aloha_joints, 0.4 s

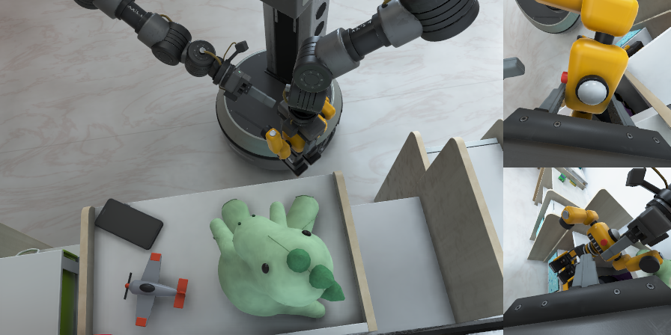R joints 93 -5 -118 101 7 -4 -146, 365 265 292, -18 91 -37, 50 40 77, 0. L joints -34 132 21 130 -46 11 146, 406 376 285, 6 -9 -99, 19 98 -7, 70. Torso joints 639. Camera 821 659 1280, -26 -30 -92, -61 79 -8
[-0.600, 2.303, 0.358, 2.276, -0.809, 0.200, 2.541, 0.63, 1.627, -0.087, -2.053, 1.761, 0.114, -0.073, -2.548, 0.00, 0.639]

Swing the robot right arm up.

[-0.595, 2.304, 0.358, 2.275, -0.811, 0.207, 2.540, 0.54, 1.424, -0.144, -2.087, 1.772, 0.203, -0.127, -2.643, 0.01, 0.639]
